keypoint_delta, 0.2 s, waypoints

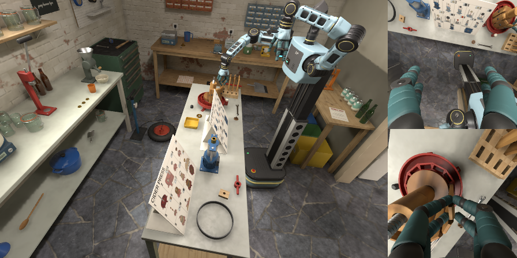R 291 810 1546, 0 100 -1, 95 0 31, 0, tips 19 -6 129, 19 7 130, -19 11 130, -19 -12 130. L 479 377 1090, 0 100 0, -2 0 100, 112, tips 19 66 131, 19 -66 131, -19 -66 131, -19 66 131. Base. Camera 1022, 4 66 75, 100 -6 0

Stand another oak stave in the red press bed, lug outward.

R500501500485499495515499505t499488502i500511501m500506501r500495501 L500500500500500500500500500r500500500 B500500500
